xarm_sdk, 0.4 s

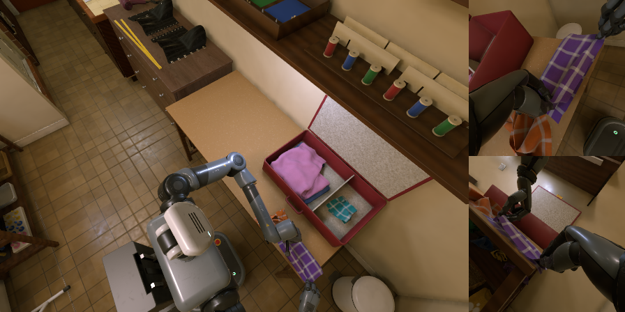R 413 -330 28, 59 33 -74, 63 38 68, 0, tips 18 42 124, 24 52 125, 6 42 121, -14 43 56. L 434 -128 38, -30 12 -95, -87 38 33, 0, tips 18 -43 123, 25 -59 123, 6 -49 125, -14 -43 56. Base. Camera 132 -132 1218, 24 40 -88, 86 -51 0
right.set_servo_cartesian([412.9, -330.3, 27.8, 137.4, 0.5, 120.1])
right.set_gripper_position(0)
right.move_thumb(18.3, 42.5, 123.7)
right.move_index(23.9, 52.1, 125.4)
right.move_middle(5.6, 41.5, 121.3)
right.move_ring(-13.5, 42.5, 56.2)
left.set_servo_cartesian([433.9, -127.5, 38.2, 161.0, -0.4, -113.5])
left.set_gripper_position(0)
left.move_thumb(17.7, -42.9, 122.8)
left.move_index(24.6, -58.6, 122.9)
left.move_middle(5.6, -49.3, 125.3)
left.move_ring(-13.6, -43.4, 56.2)
base.move(0.0, 0.0, 0.0)

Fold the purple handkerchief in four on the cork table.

right.set_servo_cartesian([412.5, -330.1, 24.6, 137.6, 0.5, 120.2])
right.move_thumb(22.1, 76.9, 105.0)
right.move_index(21.8, 30.3, 115.2)
right.move_middle(5.6, 31.7, 114.6)
right.move_ring(-13.4, 42.4, 56.5)
left.set_servo_cartesian([442.1, -126.3, 31.5, 167.6, -0.2, -113.5])
left.move_thumb(21.7, -74.4, 105.6)
left.move_index(23.9, -46.6, 118.1)
left.move_middle(5.6, -31.2, 114.2)
left.move_ring(-13.4, -43.4, 56.2)
